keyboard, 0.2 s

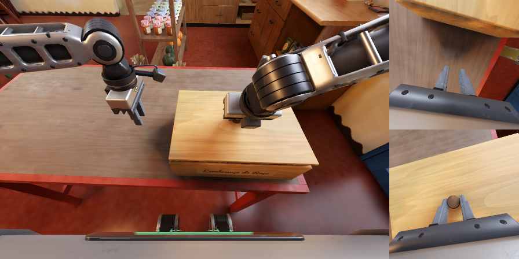R 123 311 267, 1 88 47, 100 0 -3, 27. L -165 329 282, 0 100 0, -4 0 -100, 25. Base. Head 0 54. Camera 1251, 0 81 58, 100 0 0

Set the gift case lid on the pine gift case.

R> a1 f3 s1 x10
